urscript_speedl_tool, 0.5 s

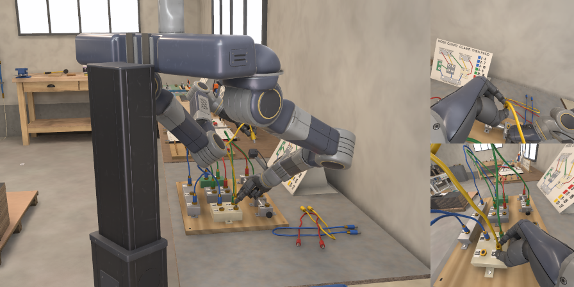R 73 585 1534, -67 74 3, 7 3 100, 3, tips 15 34 125, 16 59 126, 7 45 63, -10 43 56, -22 42 50. L 126 370 1623, 45 68 -57, -78 0 -62, 4, tips 12 -31 124, 17 -53 125, 7 -46 62, -10 -44 56, -22 -42 51. Base. Camera 1524, 0 25 97, 100 1 0

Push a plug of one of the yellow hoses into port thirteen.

speedl(in_tool([-0.003, -0.001, 0.002, 0.00, 0.00, 0.00]), a=5) # right
rq_move(255) # right
set_thumb([0.001, 0.017, -0.008]) # right
set_index([0.003, -0.015, -0.008]) # right
set_middle([0.000, 0.000, 0.000]) # right
set_ring([0.000, 0.000, 0.000]) # right
set_little([0.000, 0.000, 0.000]) # right
speedl(in_tool([0.002, 0.000, 0.001, 0.00, 0.00, 0.00]), a=5) # left
rq_move(255) # left
set_thumb([0.002, 0.012, 0.004]) # left
set_index([-0.003, -0.013, 0.007]) # left
set_middle([0.000, 0.000, 0.000]) # left
set_ring([0.000, 0.000, 0.000]) # left
set_little([0.000, 0.000, 0.000]) # left
set_base([0.000, 0.000, 0.000])
